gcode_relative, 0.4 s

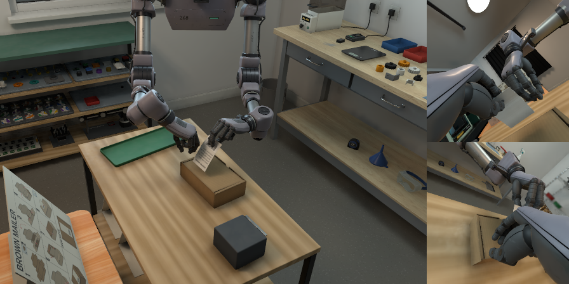R 521 -75 904, 0 5 -100, 9 99 5, 15, tips 15 32 124, 22 62 125, 5 62 125, -11 40 66, -27 38 60. L 555 17 948, 41 -65 -64, -30 56 -77, 0, tips 15 -42 123, 21 -53 124, 5 -53 124, -12 -43 56, -28 -40 51. Base. Camera 1758 -142 1742, -83 11 -54, 10 99 4

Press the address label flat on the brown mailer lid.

T2 G91 G1 X3.6 Y-2.4 Z-0.5 A0.3 B-0.1 C-0.6 S0.2
